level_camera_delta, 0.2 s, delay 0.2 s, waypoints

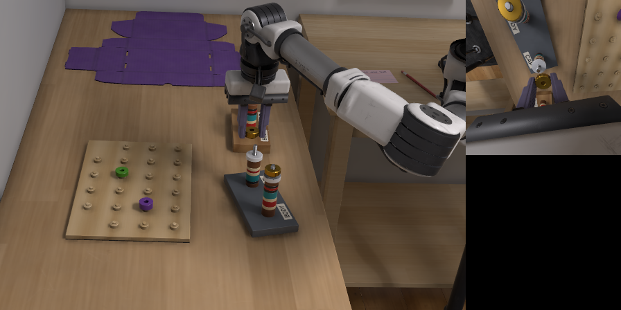R 81 731 1281, -2 100 7, -98 -1 -19, 28. Base. Camera 866, 3 52 85, 100 -6 0

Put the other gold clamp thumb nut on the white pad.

R505500503501498499490 B500500500
